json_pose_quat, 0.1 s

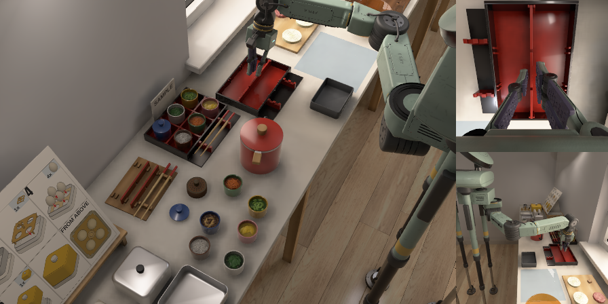R 749 -173 70, -1 23 -97, 100 3 0, 13. Base. Camera 158 936 1247, 32 -52 -79, -84 -54 1
{"arm": {"position": [0.749, -0.173, 0.070], "rotation": [0.084, -0.692, -0.713, -0.080], "gripper": 0.013}, "base": [0.000, 0.000, 0.000]}

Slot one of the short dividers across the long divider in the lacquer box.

{"arm": {"position": [0.755, -0.137, 0.094], "rotation": [0.088, -0.692, -0.712, -0.081]}}
